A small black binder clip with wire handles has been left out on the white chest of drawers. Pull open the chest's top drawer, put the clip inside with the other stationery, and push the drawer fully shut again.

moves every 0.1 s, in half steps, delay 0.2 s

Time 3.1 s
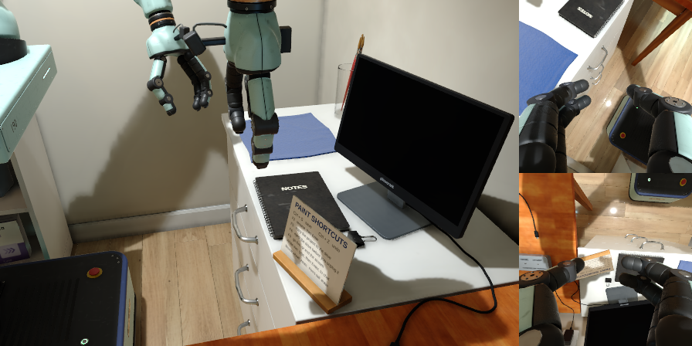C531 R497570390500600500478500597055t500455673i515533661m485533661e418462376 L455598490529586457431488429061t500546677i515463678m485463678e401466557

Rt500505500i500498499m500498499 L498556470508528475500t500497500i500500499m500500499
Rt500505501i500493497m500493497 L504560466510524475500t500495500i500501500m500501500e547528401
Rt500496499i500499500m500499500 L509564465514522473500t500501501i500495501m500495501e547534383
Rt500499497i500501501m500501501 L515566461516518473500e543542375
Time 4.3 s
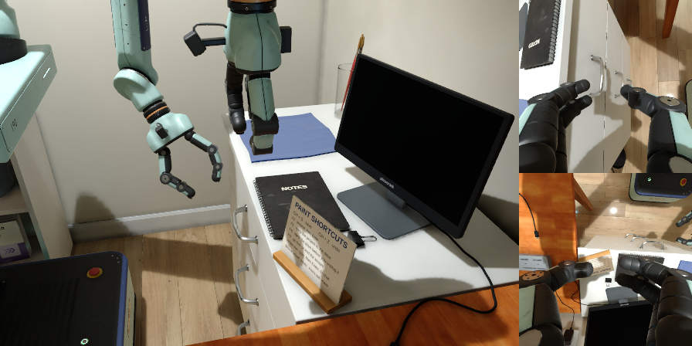C531 R497570390500600500478500597037t500470658i515529660m485529660e418462376 L465640467555576466417549474050t500537677i515464678m485464678e422498496

L521530484513498485500
L515522487509498491500
L511516489507498492500
L506508494
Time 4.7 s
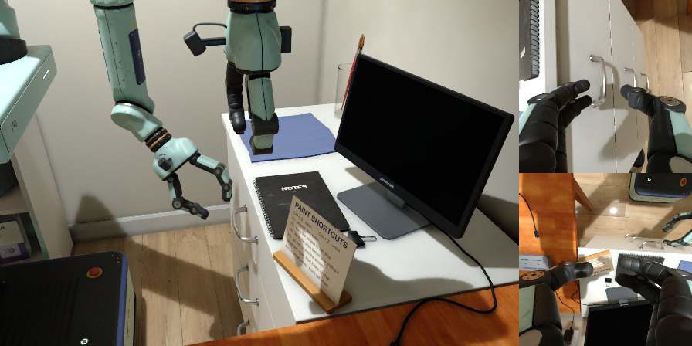C531 R497570390500600500478500597037t500470658i515529660m485529660e418462376 L471650462565571475424563482050t500537677i515464678m485464678e418511477

L502502498
hold
hold
R504500502500502500500 L504504498t500496500i500503500m500503500
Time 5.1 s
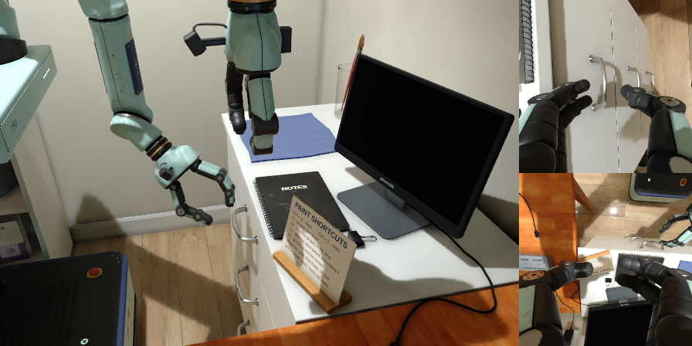C531 R497570390500600500478500597037t500470658i515529660m485529660e418462376 L473652461568570477426566483050t500537677i515464678m485464678e416515473

R508502503500506500500 L510512497t500495500i500505500m500505500
R514504505500512500500 L520522495t500495500
R520506507500518500500 L531530494t500495500i500505500m500505500
R527508512500524500500 L535532492t500495500i500505500m500505500
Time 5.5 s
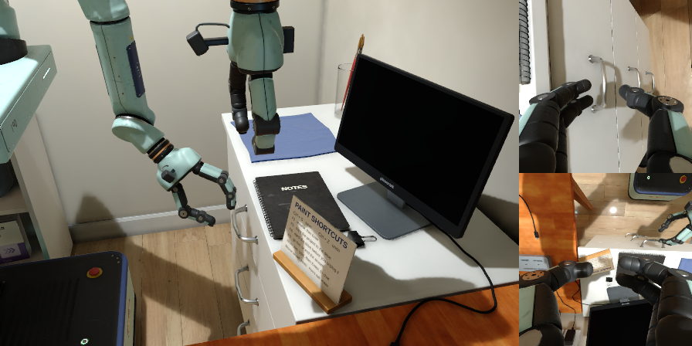C531 R498570390500600500481500598037t500470658i515529660m485529660e419462377 L474654461568570477426565483043t500533677i515468678m485468678e416516473

R533508512500528500500 L533532492t500495500i500505500m500505500
R535510513500530500500 L527528494t500495500i500505500m500505500
R535510513500530500500 L523520494t500495500i500505500m500505500
R535510515500530500500 L514514495t500495500i500505500m500505500
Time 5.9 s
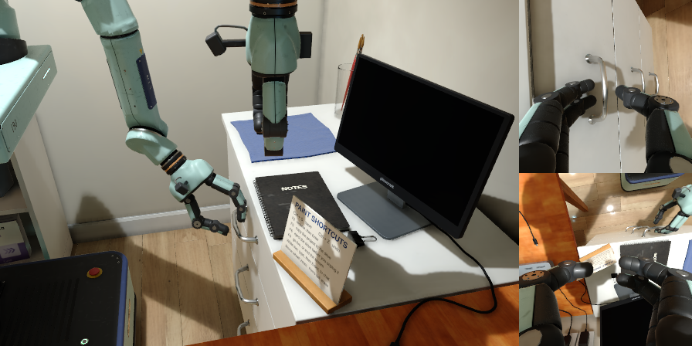C531 R505572392500600500500500600037t500470658i515529660m485529660e424466379 L482661459568570477426565483032t500528677i515473678m485473678e418524474

R537510515500530498500 L510508499t500495500i500505500m500504500
R537510513498530498500 Lt500495500i500505500m500503501
R537512513498530500500 Lt500495500i500505500m500503501
R537512515500532500500 L504500500t500495500i500505500m500503501
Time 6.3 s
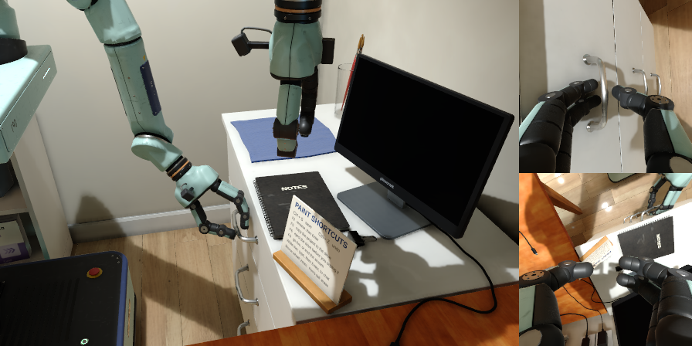C531 R512574395500600500523500597037t500470658i515529660m485529660e430471383 L484663458568570477427566483018t500521677i515479678m485482677e418528474

R537512513500532500500 L502500500t500495500i500505500m500504500
R535512513500530498500 Lt500495500i500505500m500504500
R535514513500530498500 Lt500495500i500505500m500505500
R535516513500530500500 L496500500t500495500i500505500m500505500
